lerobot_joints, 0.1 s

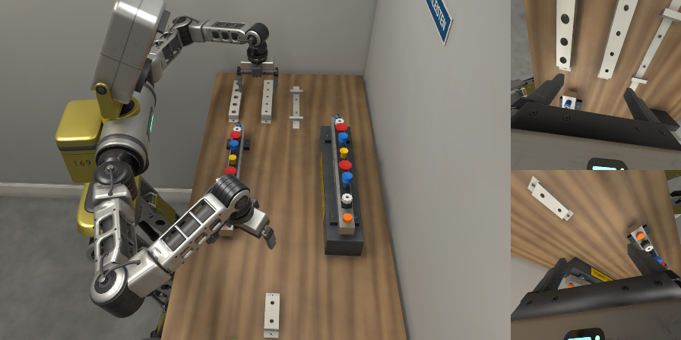R joints 89 83 -66 119 -74 94 -15, 365 -320 203, 18 24 -96, -80 60 0, 110. L joints 87 70 -77 102 -89 100 -65, 422 360 132, 0 0 -100, 99 -12 0, 110. Torso joints 388. Base. Camera 354 -1013 1113, 3 70 -71, 100 -5 -2
{"right_j1.pos": 89.1, "right_j2.pos": 83.4, "right_j3.pos": -66.0, "right_j4.pos": 118.6, "right_j5.pos": -73.9, "right_j6.pos": 93.8, "right_j7.pos": -15.3, "right_grip.pos": 100, "left_j1.pos": 87.2, "left_j2.pos": 69.7, "left_j3.pos": -77.2, "left_j4.pos": 101.8, "left_j5.pos": -88.7, "left_j6.pos": 100.1, "left_j7.pos": -64.6, "left_grip.pos": 100, "t1.pos": 387.7, "forward.pos": 0.0, "left.pos": 0.0, "turn_left.pos": 0.0}

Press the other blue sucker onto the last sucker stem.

{"done": true}
